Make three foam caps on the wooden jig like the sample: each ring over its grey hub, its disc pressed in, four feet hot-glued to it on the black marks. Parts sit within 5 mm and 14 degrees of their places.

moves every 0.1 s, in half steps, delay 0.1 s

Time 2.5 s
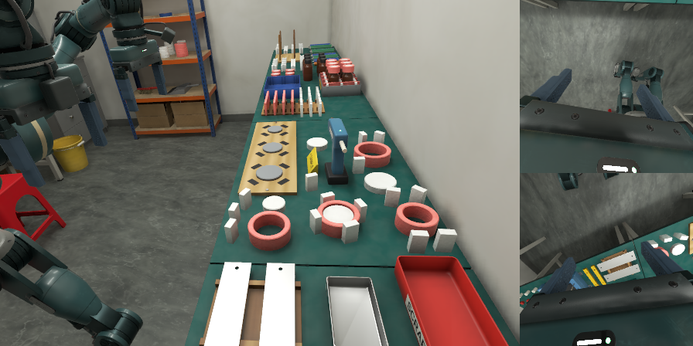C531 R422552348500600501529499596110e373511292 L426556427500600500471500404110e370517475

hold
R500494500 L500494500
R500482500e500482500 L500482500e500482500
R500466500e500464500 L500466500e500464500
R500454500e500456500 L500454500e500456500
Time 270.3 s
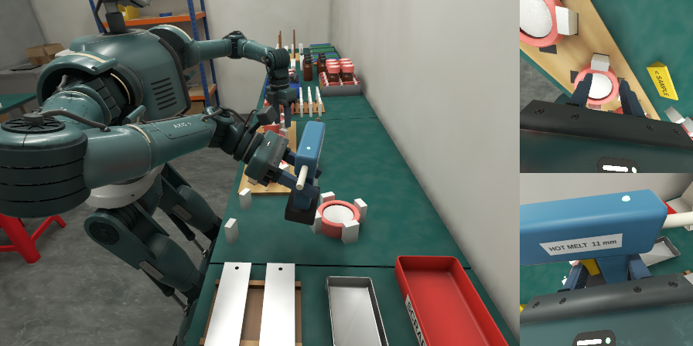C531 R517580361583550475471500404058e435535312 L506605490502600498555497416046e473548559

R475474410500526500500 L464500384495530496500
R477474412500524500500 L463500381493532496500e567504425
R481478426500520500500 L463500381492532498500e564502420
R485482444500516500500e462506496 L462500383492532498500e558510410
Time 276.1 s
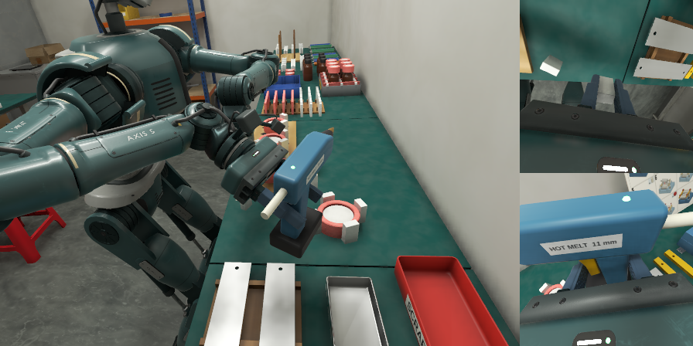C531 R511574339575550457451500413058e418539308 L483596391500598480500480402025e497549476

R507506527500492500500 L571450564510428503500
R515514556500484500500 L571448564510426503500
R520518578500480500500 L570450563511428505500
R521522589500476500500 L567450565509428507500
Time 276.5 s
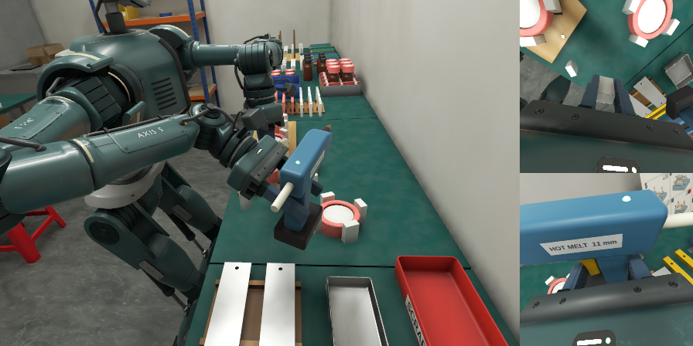C531 R514577349579550465460500408058e426537309 L499585405507599489553487416025e500542486

R522522593500474500500e575480521 L567450565508426508500
R522522593500474500500e575480523 L568450563506428508500
R522522591501474498500 L566450560506428508500e500458531
R521522589500476500500 L563450555504430509500e497450524
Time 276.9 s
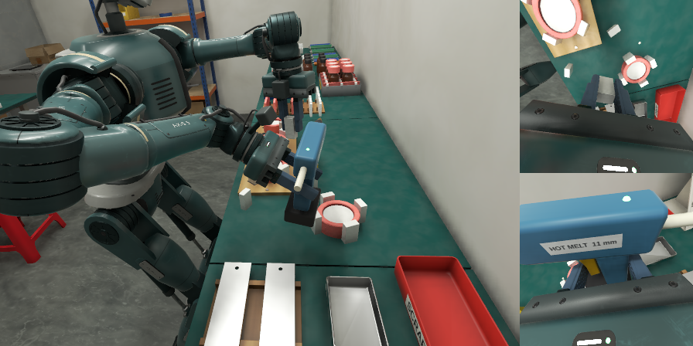C531 R519583370585550482479500402058e443533315 L514574420504600498590495457025e500534494

R516518575500480500500 L551458527502442509500
R513512558500484500500 L536468498502456507500
R506506529 L516482473501476502500
R500500506 L501496467
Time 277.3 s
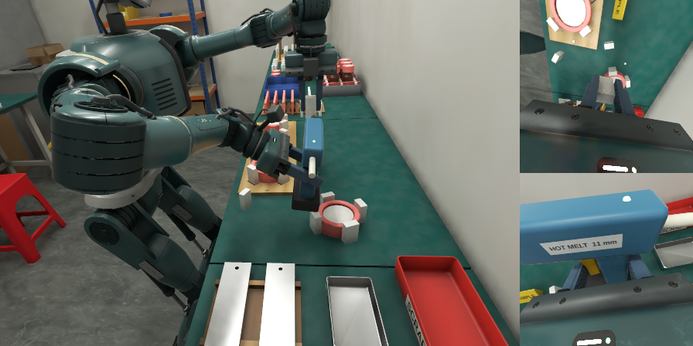C531 R522586383586550491490500400058e453534320 L522567421500600500600500490025e499528490

L498502479
R500496500500498500500 L500500494
L500500500500500500500
hold
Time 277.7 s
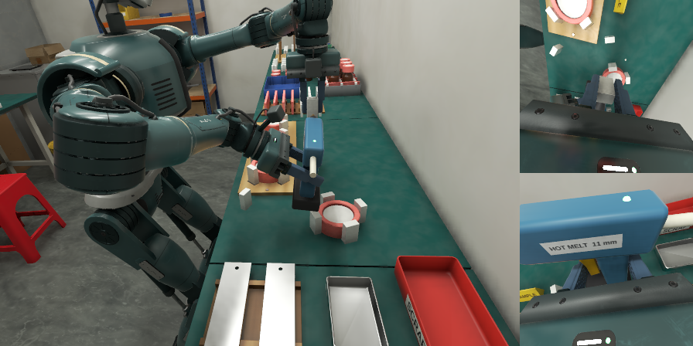C531 R522586383586550492491500400058e453533320 L522567418500600500600500491025e499528488

R498498499501500498490
hold
R498498501502500501490
R500498500500500500490
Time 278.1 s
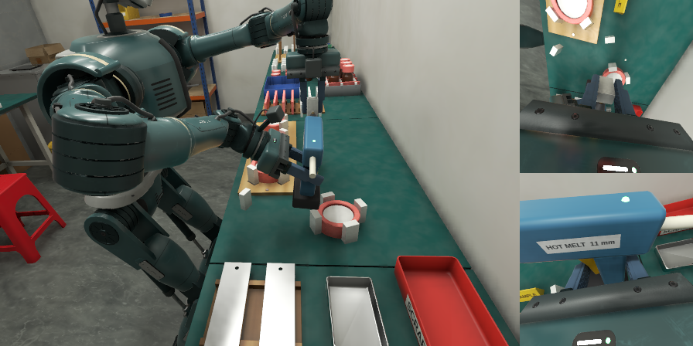C531 R522586383586550492491500400052e452534319 L522567418500600500600500491025e499528488

R500498500500500500490
R498498499500502500490
hold
R499498502
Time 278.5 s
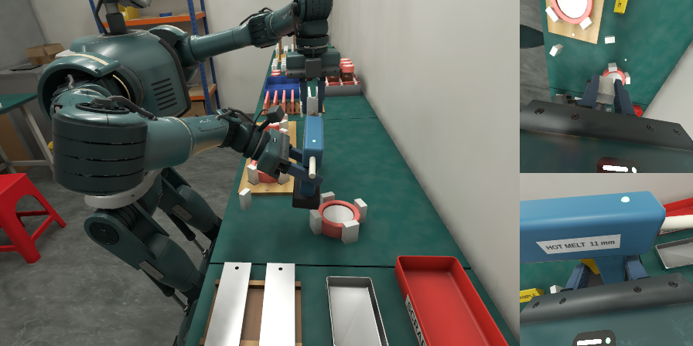C531 R522586383586550491490500400051e453534320 L522567418500600500600500491025e499528488

R499498502500500500508
hold
R500498500500498500508
hold
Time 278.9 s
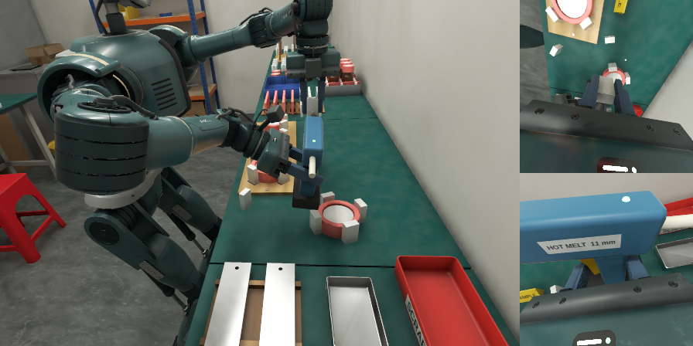C531 R522586383586550492491500400054e453534320 L522567418500600500600500491025e499528488

R498498499500500500508
hold
R499498502502500501508
hold
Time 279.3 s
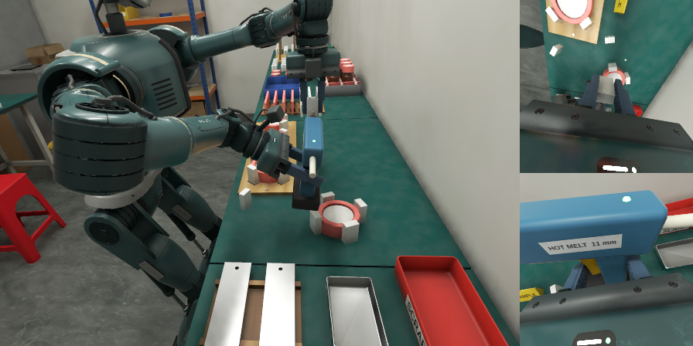C531 R522586383586550492491500400056e452534320 L522567418500600500600500491025e499528488

R500498500500500500508
hold
R500498500500500500508
hold
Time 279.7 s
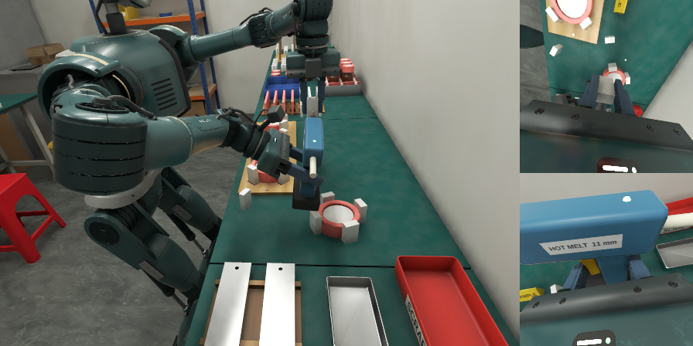C531 R522586383586550492491500400057e452534320 L522567418500600500600500491025e499528488

hold
L501500527
L498504558500496500500e506494560
L487518582500488500500e504494590
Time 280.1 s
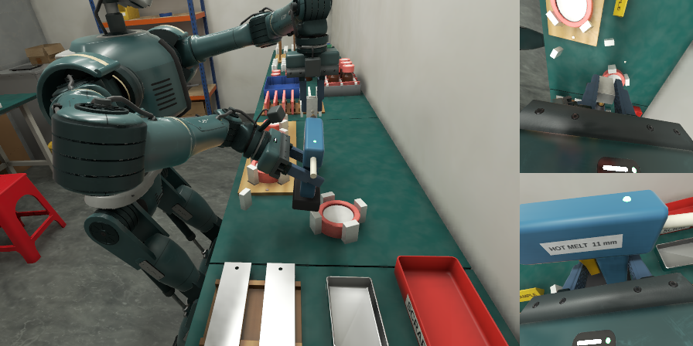C531 R522586383586550492491500400058e452534320 L522567424500600500600500492025e499528494

L472530592500482500500e500506604
R498498499 L461538595500478500500
L457544594499474502500
L455546593499474502500
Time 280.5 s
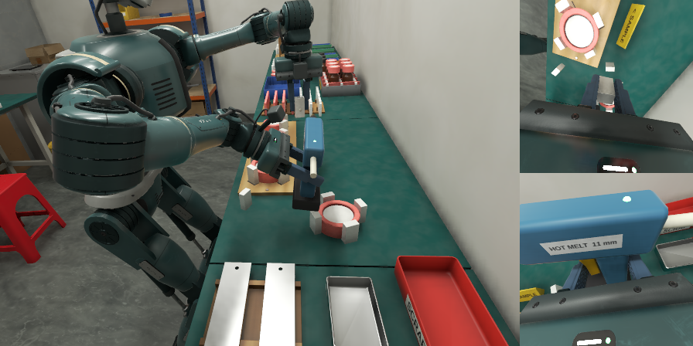C531 R522586383586550492491500400058e452534320 L514575444500600500600500508025e498531518

L455546595501474502500
L457546594502472501500
L458546592500472500500
L458546592499474502500
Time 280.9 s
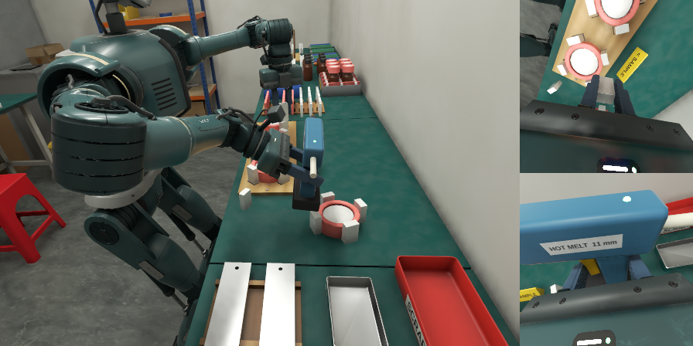C531 R522586383586550492491500400058e452534319 L505586465501600500596499529025e490537539

L458546592501474502500
L459544592502474501500
L461544593500474500500
L461546595500474500500
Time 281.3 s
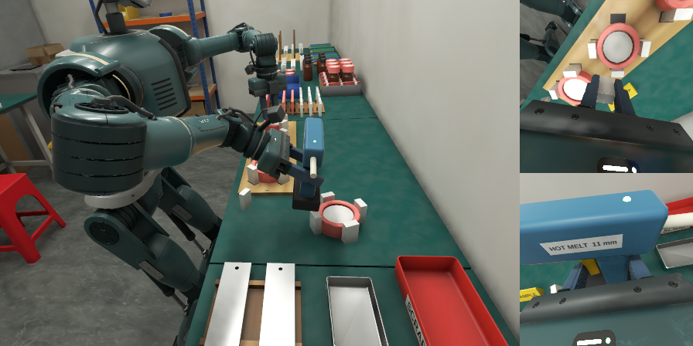C531 R522586383586550492491500400058e452534319 L495596486500600499588500547025e474543559

L461548593502474501500
L463554581502478501500
L468562564500482500500
L478568540500488500500
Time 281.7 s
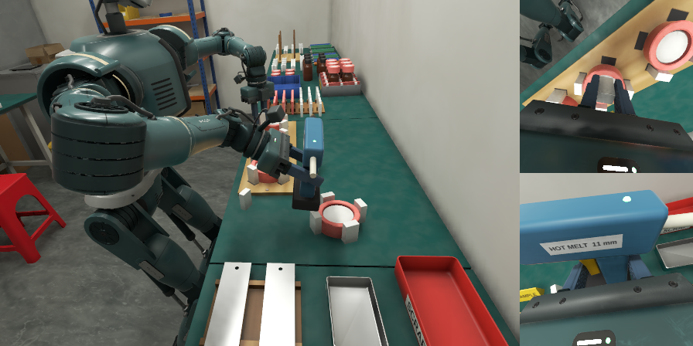C531 R522586383586550492491500400058e452534320 L487608504500600500579500562025e454546571

L487566515
L495552505
L498536501
L500528500
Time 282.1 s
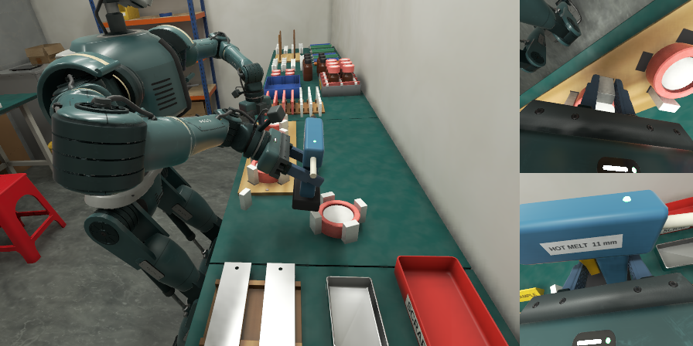C531 R522586383586550492491500400058e452534320 L485620506500600500577500563025e452548572

L502522501
L500514500
hold
hold
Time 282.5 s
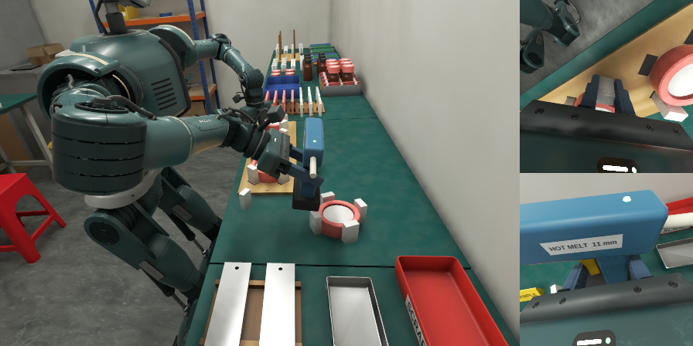C531 R522586383586550492491500400058e452534320 L485623506500600500577500563025e452549571

L500500500
L501498498
L504498493
L510498488
L509500490
L506500493
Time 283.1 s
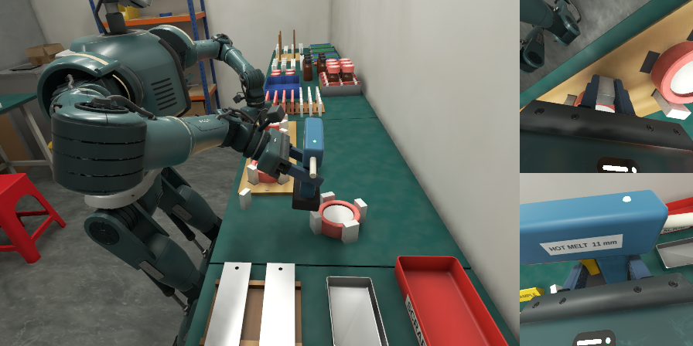C531 R522586383586550492491500400058e452534320 L487622504500600500577500563025e455550570

L503500497
hold
hold
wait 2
L500500500500500500521
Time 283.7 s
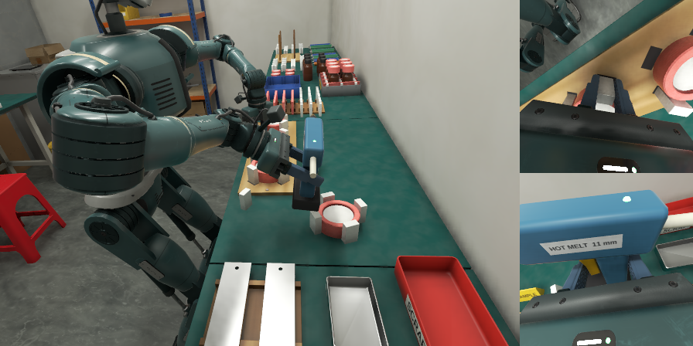C531 R522586383586550492491500400058e452534320 L487623503500600500577500563025e456550570

hold
hold
hold
hold
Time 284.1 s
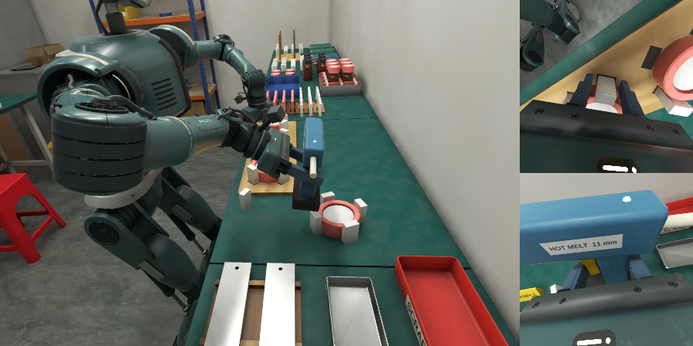C531 R522586383586550492491500400058e452534320 L487623503500600500577500563046e456550570

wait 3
R497488468501510498500 L500472500
R493480438501518498500 L501442498
R490478431500518500500 L504424487500502500500
R492482440500516500500 L513420470500506500500e530476490
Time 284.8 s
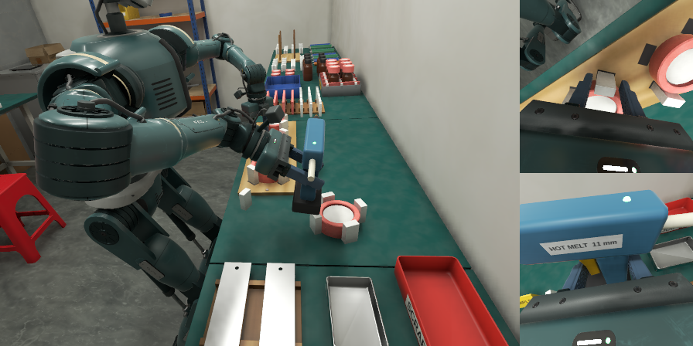C531 R521584374585550485482500402058e445534315 L487614503500600500577500563046e456548570

R497490466 L527448439500512500500
L541480414500516500500
R500500500 L547498401499518502500
L549498400500518500500
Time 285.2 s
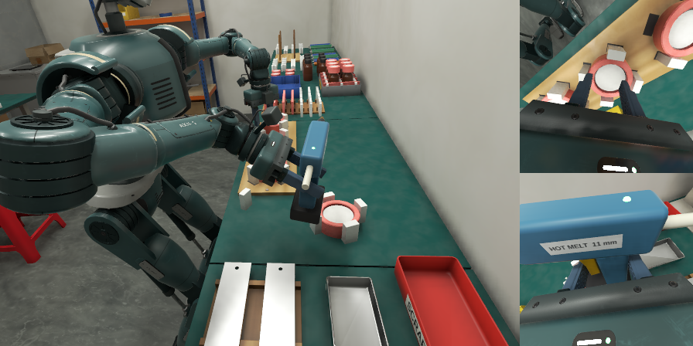C531 R521582368584550480477500403058e441534314 L495605488500600500583500555046e475547558

L547498399500518500500
L547498399498518499500e572496406
L547498401498518499500e559498407
L548498403499518498500e550504404
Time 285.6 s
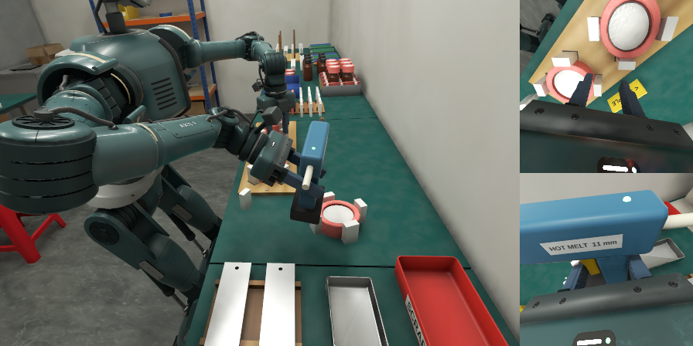C531 R520582368584550480477500403058e441534314 L505604466500600500590500543046e491547537

L547500401499518498500e543502400
L548498401500518500500e536496402
Re499498502 L547496405498516499500
R498496499 L543498412499516498500
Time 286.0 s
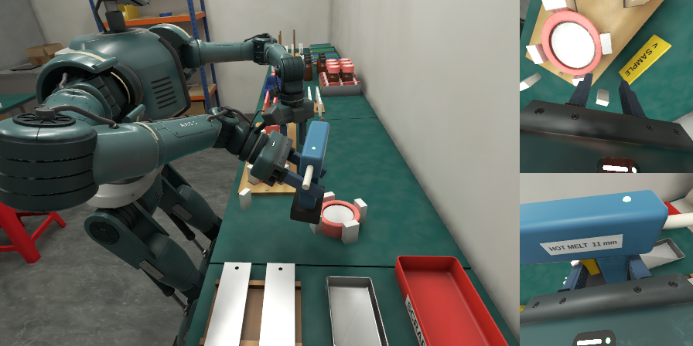C531 R520583368584550480477500403057e441534314 L516604444499600500595501530046e500547514

L534498431499514498500
L524502451500510500500
L515500475
hold
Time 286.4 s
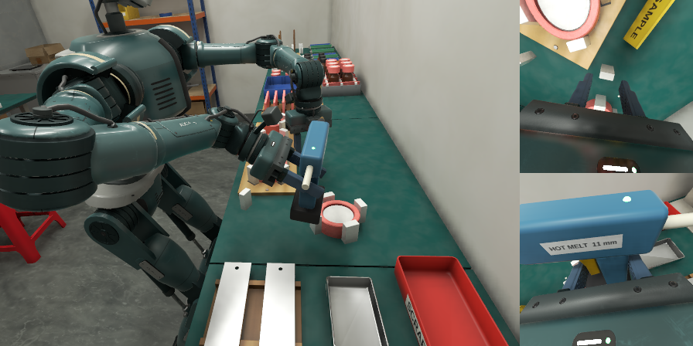C531 R520582367585550480477500403058e441533314 L522604430499600500598501522046e501546501

L500500500499500498500
hold
L499506502
L501530504
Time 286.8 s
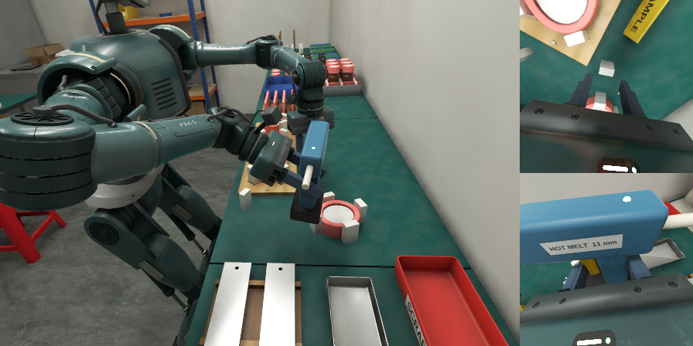C531 R520582368585550480477500403058e441533314 L523604429500600500598500522046e501547502

L503556505
L503570503
L500572500
L500562500
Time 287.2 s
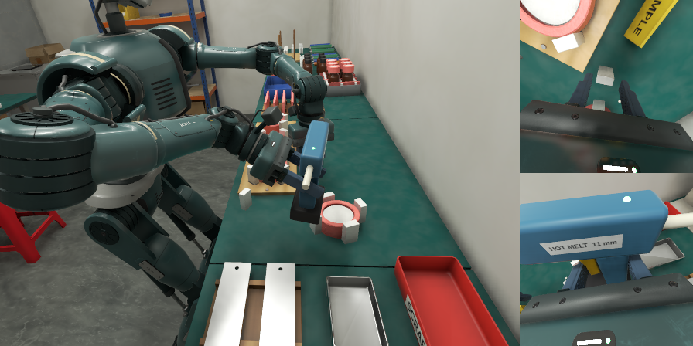C531 R520582368584550480477500403058e441533314 L523617430500600500598500522046e500554501

L500544500
L501522502
L499508502500498500500
L500500500
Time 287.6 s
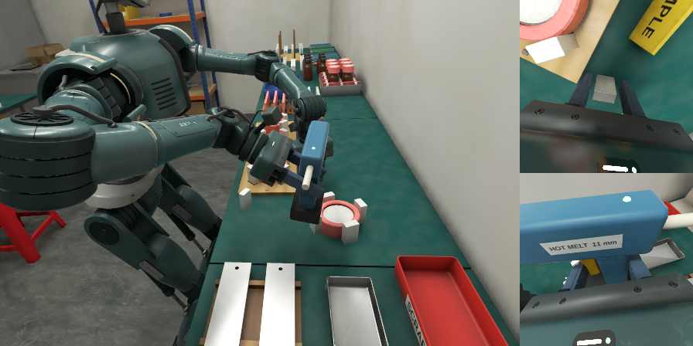C531 R520582368585550480477500403058e441533314 L523625430500600500598500522046e500557501

hold
hold
hold
L500498500500500500496
hold
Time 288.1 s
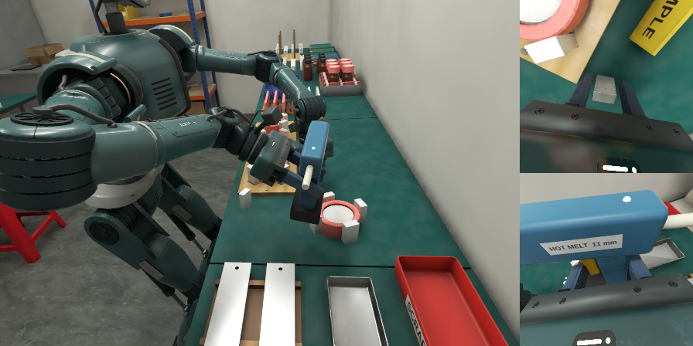C531 R520582368585550480477500403058e441533314 L523625430500600500597500522042e500557501

L500500500500500500496
hold
L498500501500500500496
hold
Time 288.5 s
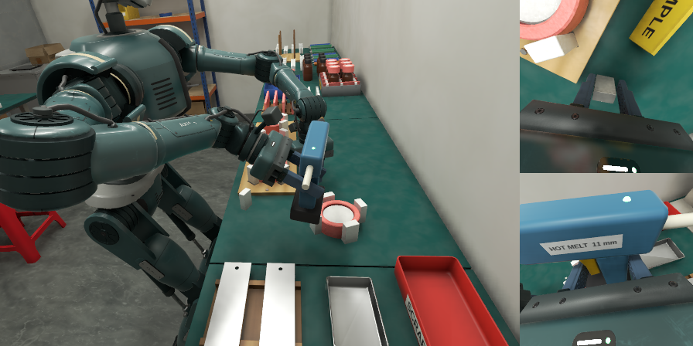C531 R520582368585550480477500403058e441533314 L523625430500600500597500522034e500557501

L500500500500500500496
hold
L500500500500500500496
hold
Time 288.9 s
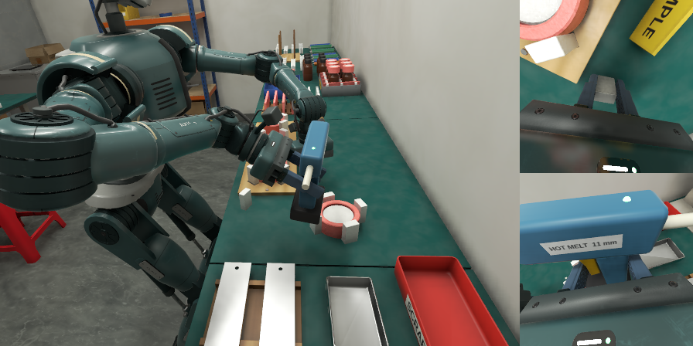C531 R520582368585550480477500403058e441533314 L523625430500600500597500522029e500557501

L500500500500500500496
hold
L500500500500500500496
hold
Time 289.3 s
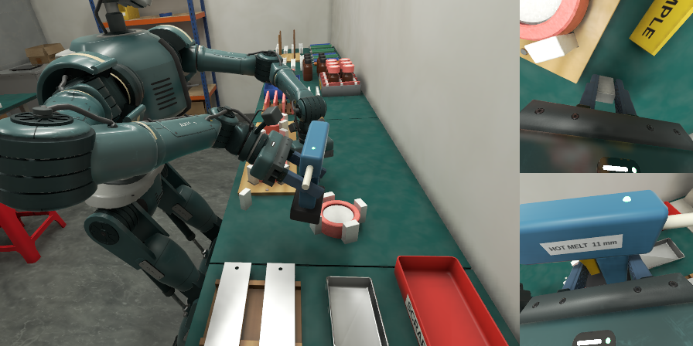C531 R520582368585550480477500403058e441533314 L523625430500600500597500522025e500557501

hold
hold
L498472499
L498442499
L499416502500502500500
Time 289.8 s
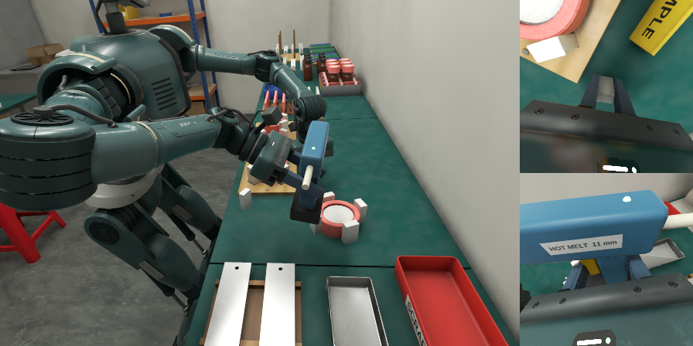C531 R520582368584550480477500403058e441533314 L523620430500600500597500522024e500554501

L499402502500504500500
L499394498500512500500
L497390495500518500500
L500388494500522500500
